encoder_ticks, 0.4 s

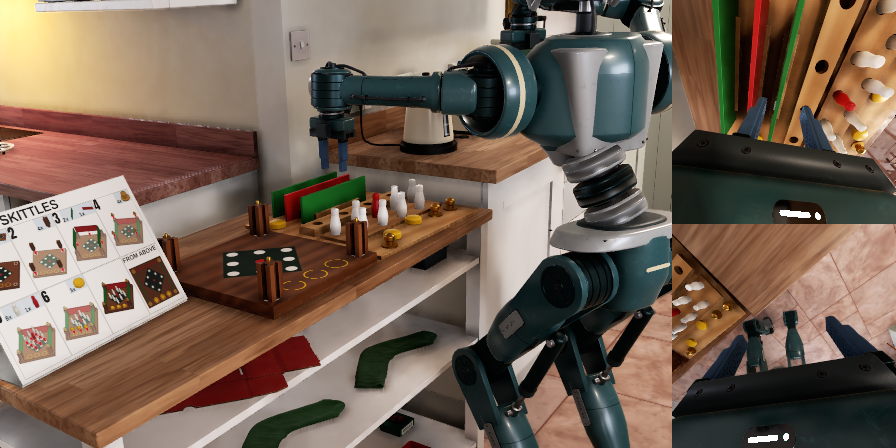R joints 120 41 -93 108 -64 99 -111, 389 -150 1048, 0 0 -100, 0 -100 0, 110. L joints 93 50 -97 80 -87 86 -37, 532 322 863, 0 0 -100, -92 -39 1, 47. Torso joints 307. Base. Camera -1144 1167 1295, 85 -43 -30, -46 -89 -4
3409,2517,992,3281,1326,3171,782,110,3107,2622,948,2963,1058,3028,1626,47,307,0,0,2048

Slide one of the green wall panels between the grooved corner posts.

3408,2517,992,3281,1326,3171,781,110,3101,2606,949,2940,1055,3021,1618,47,307,0,0,2048
